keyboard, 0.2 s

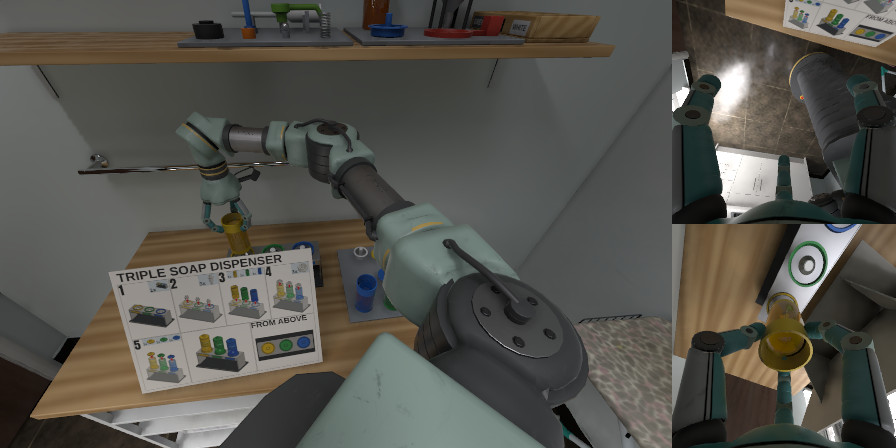R -273 452 513, 0 100 0, 12 0 -99, 48, tips 0 -31 145, 29 17 146, -27 16 145. L -398 210 68, 0 100 0, 65 0 76, 142, tips 0 82 147, 71 -41 147, -71 -41 147. Base. Head -50 41. Camera 693, 0 66 75, 100 0 0

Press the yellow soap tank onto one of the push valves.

R> a1 f4 x15
